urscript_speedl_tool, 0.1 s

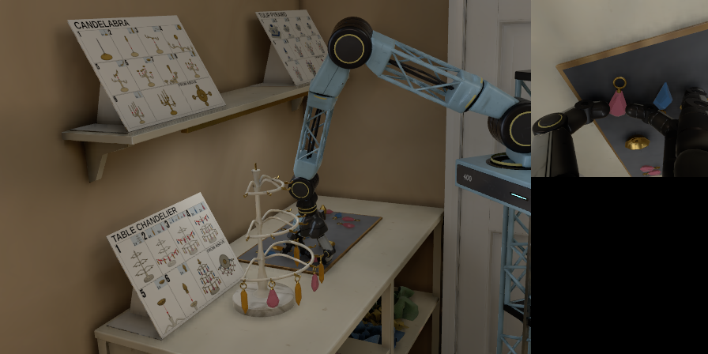R 119 771 1842, 11 98 19, -69 -7 72, 23, tips 0 -27 158, 30 113 166, 0 19 160, -30 114 165. Base. Camera 788, -1 26 97, 100 5 0

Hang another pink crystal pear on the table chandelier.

speedl(in_tool([-0.020, -0.011, -0.105, -0.02, 0.10, 0.06]), a=5)
rq_move(242)
set_thumb([0.000, 0.000, 0.000])
set_index([0.000, 0.000, 0.000])
set_middle([0.000, -0.011, -0.005])
set_ring([0.000, -0.029, 0.018])
set_base([0.000, 0.000, 0.00])
